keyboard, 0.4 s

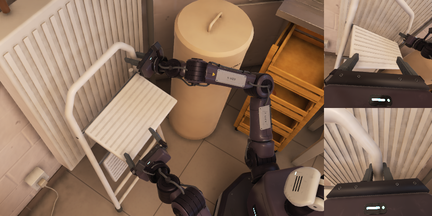R -99 945 790, -83 28 48, 49 -4 87, 25. L -50 964 431, -45 35 82, 68 -46 56, 110. Camera 1691, 2 86 51, 100 -3 0

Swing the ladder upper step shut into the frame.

R> x25 L> d2 f41 s1 e2 j1
